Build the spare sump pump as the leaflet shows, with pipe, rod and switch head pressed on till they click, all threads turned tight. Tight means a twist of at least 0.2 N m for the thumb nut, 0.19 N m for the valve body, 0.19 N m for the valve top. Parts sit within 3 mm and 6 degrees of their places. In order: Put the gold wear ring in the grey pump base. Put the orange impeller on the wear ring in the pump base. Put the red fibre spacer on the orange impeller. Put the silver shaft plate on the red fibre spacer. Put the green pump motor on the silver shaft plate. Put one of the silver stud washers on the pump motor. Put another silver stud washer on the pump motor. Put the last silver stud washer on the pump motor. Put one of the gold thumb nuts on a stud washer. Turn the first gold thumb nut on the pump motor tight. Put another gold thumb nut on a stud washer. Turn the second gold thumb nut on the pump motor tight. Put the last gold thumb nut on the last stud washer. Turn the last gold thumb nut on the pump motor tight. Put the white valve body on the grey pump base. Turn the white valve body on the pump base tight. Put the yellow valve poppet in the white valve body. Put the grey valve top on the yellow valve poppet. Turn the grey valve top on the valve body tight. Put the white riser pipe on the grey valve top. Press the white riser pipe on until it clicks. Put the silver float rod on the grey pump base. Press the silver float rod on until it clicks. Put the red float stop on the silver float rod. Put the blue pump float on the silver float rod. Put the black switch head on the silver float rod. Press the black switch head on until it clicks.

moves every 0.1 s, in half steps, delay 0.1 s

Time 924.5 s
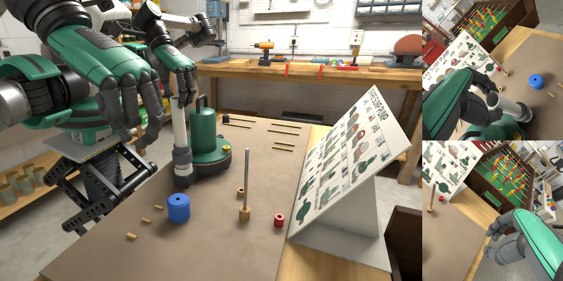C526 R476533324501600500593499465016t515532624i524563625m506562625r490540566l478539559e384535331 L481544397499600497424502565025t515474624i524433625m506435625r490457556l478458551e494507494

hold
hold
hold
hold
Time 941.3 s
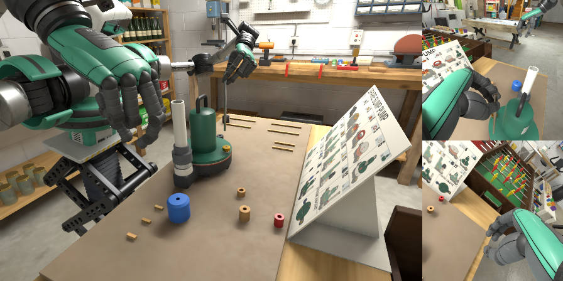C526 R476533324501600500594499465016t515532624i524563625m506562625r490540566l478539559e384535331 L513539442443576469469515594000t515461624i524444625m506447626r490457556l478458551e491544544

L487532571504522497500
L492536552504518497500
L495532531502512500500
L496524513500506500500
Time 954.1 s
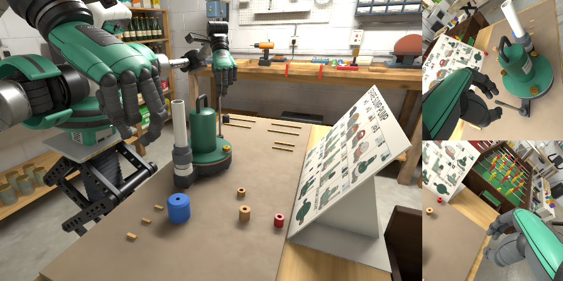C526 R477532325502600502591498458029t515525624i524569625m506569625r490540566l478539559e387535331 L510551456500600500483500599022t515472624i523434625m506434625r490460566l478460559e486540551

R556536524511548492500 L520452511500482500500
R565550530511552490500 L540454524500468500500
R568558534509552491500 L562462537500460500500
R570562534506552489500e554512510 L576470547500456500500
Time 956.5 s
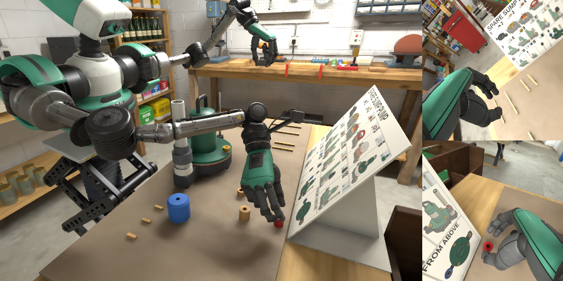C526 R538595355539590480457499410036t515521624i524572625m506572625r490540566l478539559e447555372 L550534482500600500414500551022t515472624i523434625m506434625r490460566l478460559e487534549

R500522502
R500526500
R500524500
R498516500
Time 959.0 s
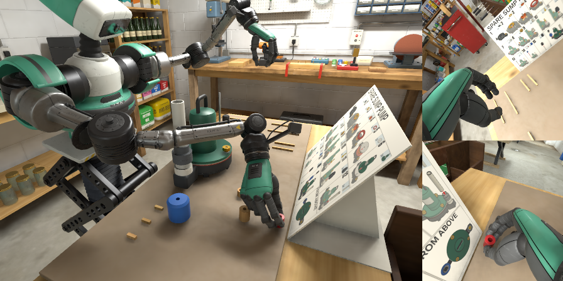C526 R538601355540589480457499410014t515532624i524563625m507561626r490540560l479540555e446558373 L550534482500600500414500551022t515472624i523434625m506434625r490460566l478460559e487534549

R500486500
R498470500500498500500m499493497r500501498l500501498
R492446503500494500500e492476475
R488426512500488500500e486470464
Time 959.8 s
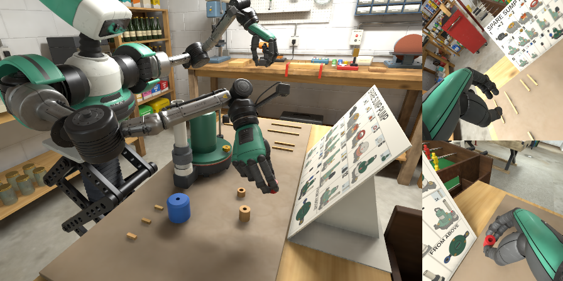C526 R532577364543590487475498403014t515532624i524562625m506561625r490541557l478541552e441550361 L550534482500600500414500551022t515472624i523434625m506434625r490460566l478460559e487534549

R472436579500466502500
R473446585500466502500r500501499e494482489
R476454591501466504500r500501499e500482498
R478460594501466504500e505474503
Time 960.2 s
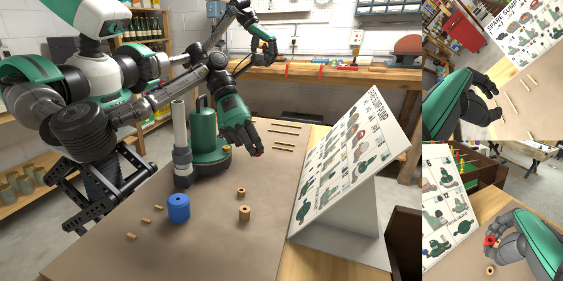C526 R526565382543590498500497400014t515533624i524562625m506560625r490542556l478542551e440546359 L550534482500600500414500551022t515472624i523434625m506434625r490460566l478460559e487534549

R479464598502466502500t501514496i498493498m499492497e507454505
R481468598500468502500t501515495m499491496e507438507
R483470600500470502500t501516495i498492497e511430517
R481472600500472502500e510426523
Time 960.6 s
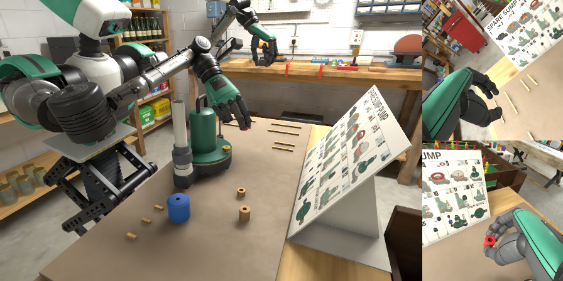C526 R521558404541591508524497403014t515533624i523562625m506560625r490543556l478542551e441534361 L550534482500600500414500551022t515472624i523434625m506434625r490460566l478460559e487534549

R481472600500474502500e509426529
R483472600500476502500e508422539
R481472600502478502500e511438545
R481470600502480502500e510446551 Le500502500
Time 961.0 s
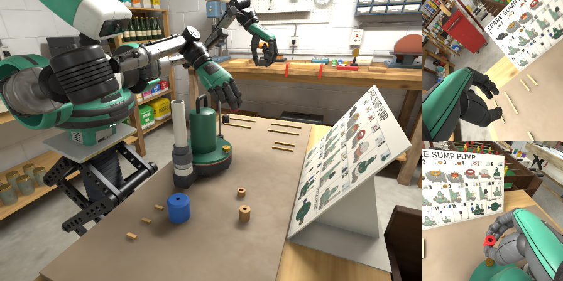C526 R516552426538591515541497409014t515532624i523562625m506560625r490543556l478542551e443519369 L550534482500600500414500551022t515472624i523434625m506434625r490460566l478460559e487534549

R481470598500482502500t501514496i499493498m500492496e511450557
R481470598500484500500t501512497i500494499m500493497e513464559
R478474594500486500500t501511497i500495498m500494497e509466559
R477478587500488502500t501512496i499494498m500493497e499454561
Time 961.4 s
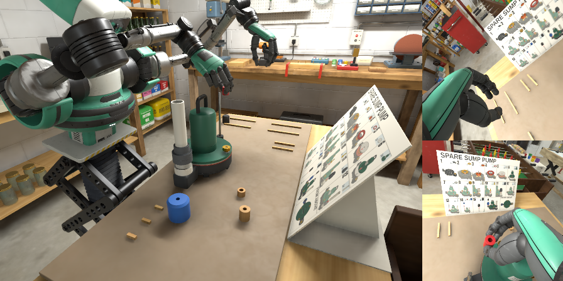C526 R511546447536592519552497415014t515532624i524562625m506560625r490543556l478542551e445509382 L550534482500600500414500551022t515472624i523434625m506434625r490460566l478460559e487534549

R483492561500492500500i499495498m500494497e491454548
R491504534502494500500t500512497e494474527
R494506513e499496506
R498502502500498500500t500511497
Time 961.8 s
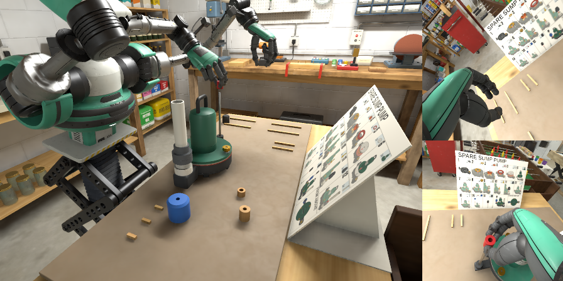C526 R508546457534592521556498417014t515532624i524562625m506560625r490543556l478542551e444503389 L550534482500600500414500551022t515472624i523434625m506434625r490460566l478460559e487534549

hold
Rm500493497
R498500500
R498506500
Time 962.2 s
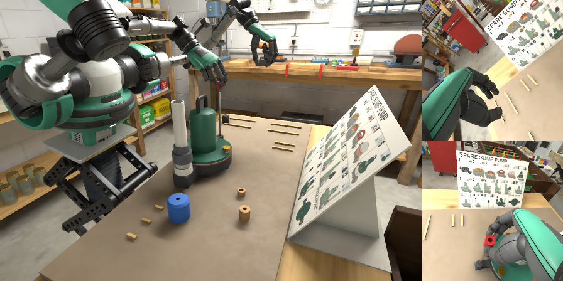C526 R508546457534592521556498418014t515532624i524562625m506561625r490543556l478542551e444504389 L550534482500600500414500551022t515472624i523434625m506434625r490460566l478460559e487534549

R498512498500502498500
R500516500
R500514500
R498512500
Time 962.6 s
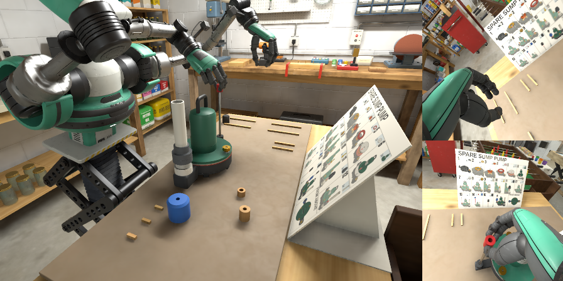C526 R508549457535591520556497417014t515532624i524562625m506561625r490543556l478542551e445505389 L550534482500600500414500551022t515472624i523434625m506434625r490460566l478460559e487534549

R498512500
R498512500
R500512500
hold
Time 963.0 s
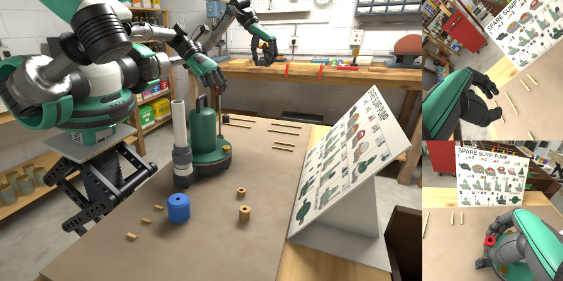C526 R508552457535591520556497417014t515532624i524562625m506561625r490543556l478542551e445506389 L550534482500600500414500551022t515472624i523434625m506434625r490460566l478460559e487534549

hold
hold
R498512500
R498526500
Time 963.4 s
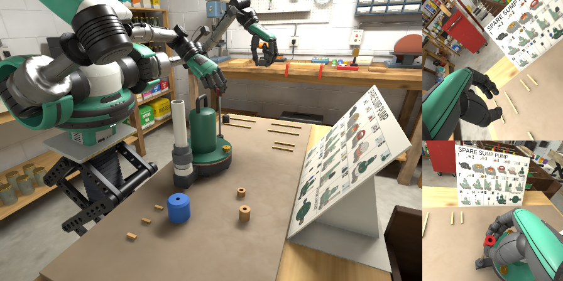C526 R508553457535591520556497417014t515532624i524562625m506561625r490543556l478542551e446506389 L550534482500600500414500551022t515472624i523434625m506434625r490460566l478460559e487534549

R500544500
R500556500
R500564498e517542493
R498564500t502512497e523558490
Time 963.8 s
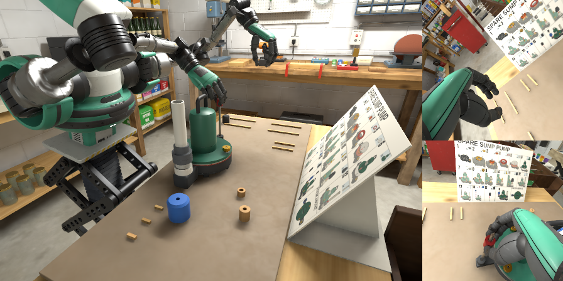C526 R508565456535591520556497417014t515532624i524562625m506561625r490543556l478542551e448512388 L550534482500600500414500551022t515472624i523434625m506434625r490460566l478460559e487534549

R498564500e521570489
R498564500500500498500e519576491
R498562500e515580494
R498568500e511584494
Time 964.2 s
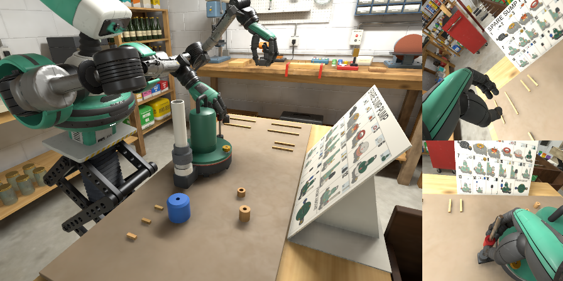C526 R508579457536591520556497417014t516532625i524562625m506560625r490543556l478542551e453529387 L550534482500600500414500551022t515472624i523434625m506434625r490460566l478460559e487534549

R500556500e505570495
R498546500e502556498
R498534500e500544498
R500520500t500509497i499496499m500495498e498528498
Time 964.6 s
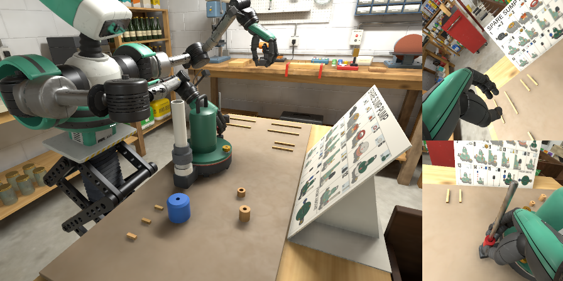C526 R508589457536591521556497417014t516532625i524562625m506560625r490543556l478542551e453542386 L550534482500600500414500551022t515472624i523434625m506434625r490460566l478460559e487534549

R500510500t500503499i500499499m500498499e500514500
Rt500499500i500501500m500501500
Rt500499500i500501500m500502500
R500500500500498500500t500498500i500502500m500502500
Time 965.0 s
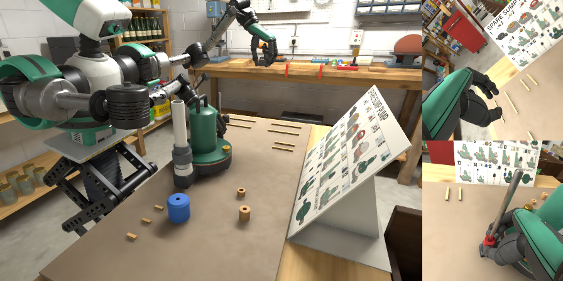C526 R508590457536591521556497417017t516531625i524564625m506562625r490543556l478542551e453543386 L550534482500600500414500551022t515472624i523434625m506434625r490460566l478460559e487534549

Rt500498500i500502500m500503500
Rt500494500i500506500m500506500r500499501l500499501
Rm500506500r500499502l500500503
Ri500503500r500498506l501498505
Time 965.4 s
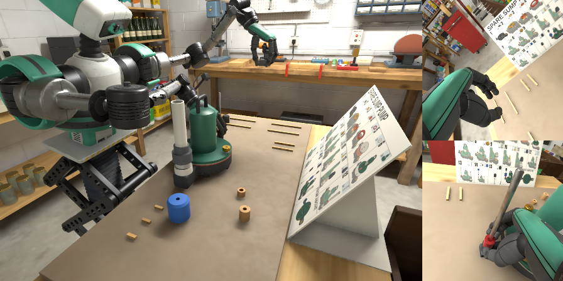C526 R508591457536591521556497417027t516526625i524569625m506567625r490542557l478541552e453543386 L550534482500600500414500551022t515472624i523434625m506434625r490460566l478460559e487534549

Rm500502500r500499504l500499503
Rl501498504
Rr500500502l501499504
Rl501499503
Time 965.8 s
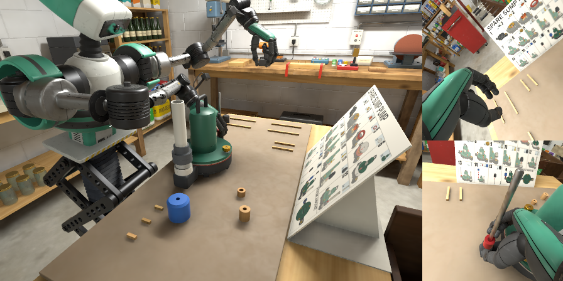C526 R508591457536591521556497417030t515524625i524569625m506569625r490541561l479539557e453543386 L550534482500600500414500551022t515472624i523434625m506434625r490460566l478460559e487534549

Rr500500502
Rr500500502l500500501
R498496500r500500502
R493486497r500500502
R489472494t500497500i500503500m500503500r500500502
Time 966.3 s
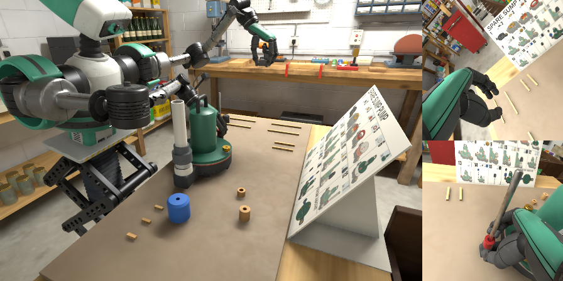C526 R508589456536591521556497417030t515524625i524569625m506569625r490541565l479539559e453543386 L550534482500600500414500551022t515472624i523434625m506434625r490460566l478460559e487534549

R485462492t500492500i500508500m500509500
R484452490t500487500i500513500m500514500e496474488
R489440492t500483500i500516500m500517500e497450492
R493428495t500485500i500515500m500514500e493424495
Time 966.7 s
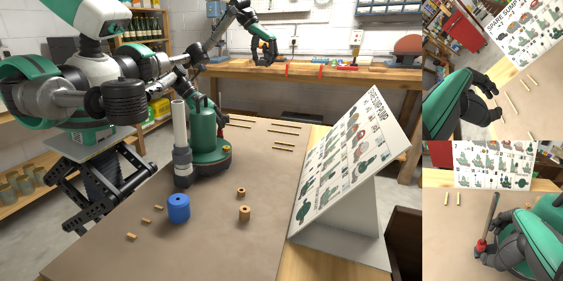C526 R505579454536591521556497417055t515512625i524582625m506583625r490541566l479539560e452536383 L550534482500600500414500551022t515472624i523434625m506434625r490460566l478460559e487534549

R497412494i500509500e487412496
R499396492e482410499
R500394488e475410494
R501394484500498500500e466414489
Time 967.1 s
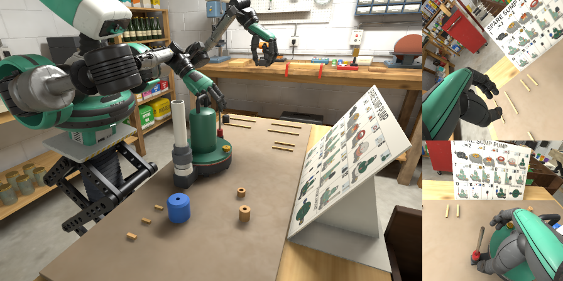C526 R504558453536591521556497417073t515502625i524591625m506591625r490541566l479539560e448517382 L550534482500600500414500551022t515472624i523434625m506434625r490460566l478460559e487534549

R502394471e457416484
R502400461502496500500e458438474
R503410443502496500500e461466459
R502426425500494500500e461486445
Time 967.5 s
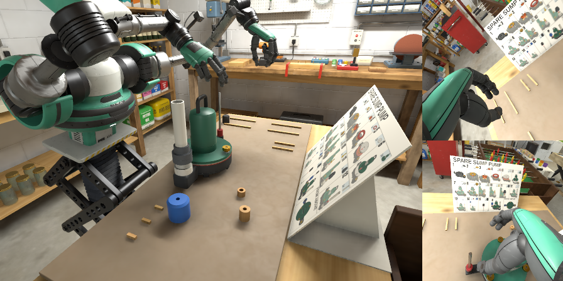C526 R505537444536591522558497419074t515502625i524591625m506591625r490541566l479539560e440504376 L550534482500600500414500551022t515472624i523434625m506434625r490460566l478460559e487534549

R500450409500494500500e457500432
R498472399502492500500e451514421
R496496393502492500500e444526414
R491512392500492500500
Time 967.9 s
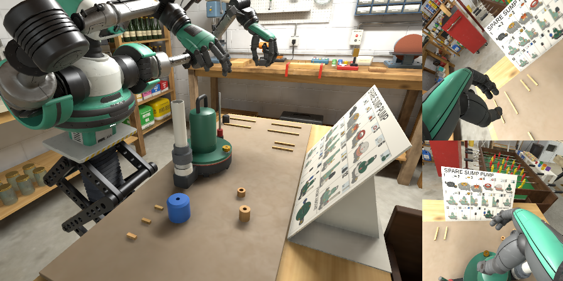C526 R505530423534591525563497422074t515502625i524591625m506591625r490541566l479539560e429506359 L550534482500600500414500551022t515472624i523434625m506434625r490460566l478460559e487534549

R486526397500492498500
R483536401500492498500
R479544404500492500500
R477548406502492500500
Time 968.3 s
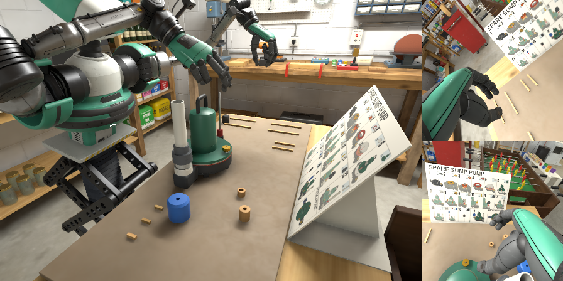C526 R502537401534590527568497426074t515502625i524591625m506591625r490541566l479539560e415517343 L550534482500600500414500551022t515472624i523434625m506434625r490460566l478460559e487534549

R472554411502492500500
R468558414500494500500
R465562420500494500500
R462566425500494500500
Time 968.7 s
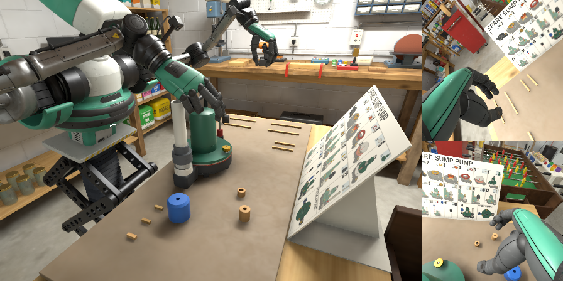C526 R496550382532590530572497430074t515502625i524591625m506591625r490541566l479539560e397529333 L550534482500600500414500551022t515472624i523434625m506434625r490460566l478460559e487534549

R459570431500494500500
R456576438502494500500
R453580447502496500500
R454584454500496500500
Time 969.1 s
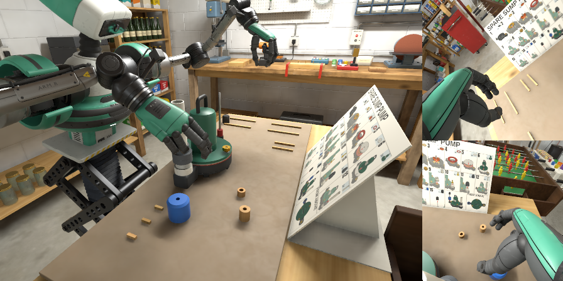C526 R487566368531589532575497433074t515502625i524591625m506591625r490541566l479539560e377537331 L550534482500600500414500551022t515472624i523434625m506434625r490460566l478460559e487534549

R460588466
R468586479500498500500 L500500500
R480568489
R491544495
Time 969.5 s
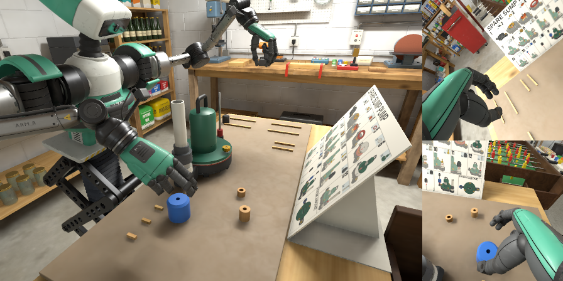C526 R481584362531589532576497435074t515502625i524591625m506591625r490541566l479539560e366541333 L550534482500600500414500551022t515472624i523434625m506434625r490460566l478460559e487534549

R498520498
hold
hold
R500510502
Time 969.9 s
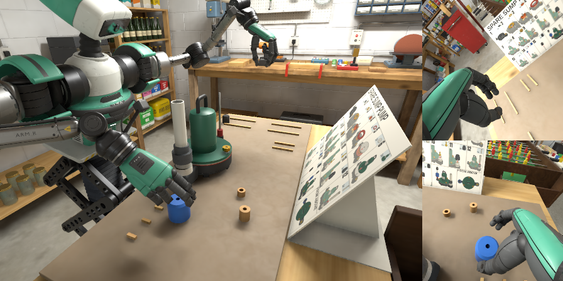C526 R480587362531590532576497435074t515502625i524591625m506591625r490541566l479539560e366541333 L550534482500600500414500551022t515472624i523434625m506434625r490460566l478460559e487534549

R500522502
R500532502
R500536500
R500534500500498500500
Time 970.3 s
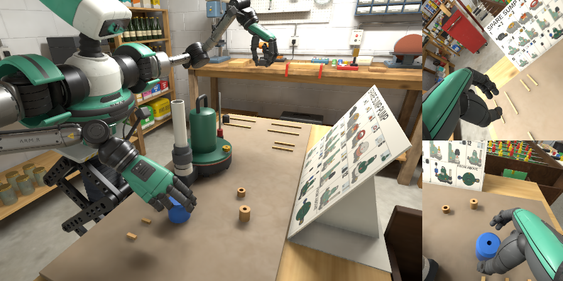C526 R480593362531589532576497435074t515502625i524591625m506591625r490541566l479539560e367542333 L550534482500600500414500551022t515472624i523434625m506434625r490460566l478460559e487534549

R498526500
R498514500
hold
hold
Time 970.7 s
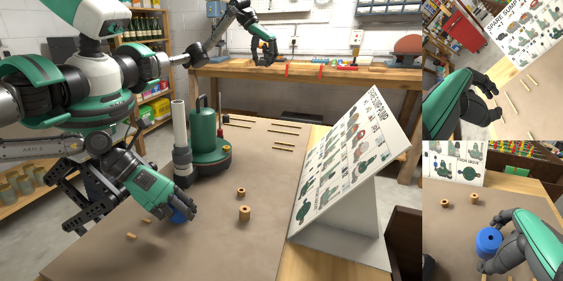C526 R480597362530590533576497436074t515502625i524591625m506591625r490541566l479539560e367543333 L550534482500600500414500551022t515472624i523434625m506434625r490460566l478460559e487534549

Rt500502500i500496500m500497500
Rt500504500i500494500m500495500
Ri500494500m500495500
Rt500504500i500494500m500495500
Rt500504500i500494500m500495500
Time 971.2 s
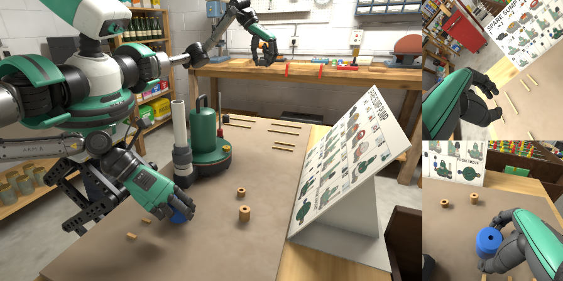C526 R480597362530590533576497435064t515506625i524584625m506586625r490541566l479539560e367543333 L550534482500600500414500551022t515472624i523434625m506434625r490460566l478460559e487534549

Ri500495500m500495500
Rt499504500i500495500m500495500
Rt499504500i500495500m500495500
Rt500504500i500495500m500495500
